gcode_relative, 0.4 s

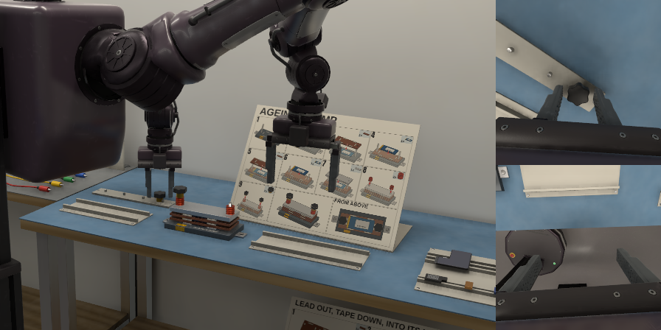R 410 -297 202, 0 0 -100, 31 -95 0, 110. L 538 221 30, 0 0 -100, 71 -70 0, 44. Base. Camera -566 -924 549, 76 59 -27, 62 -78 4

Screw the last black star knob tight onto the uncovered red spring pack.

T2 G91 G1 X-0.2 Y0.0 Z-0.3 A0.0 B0.0 C0.0 S22.2
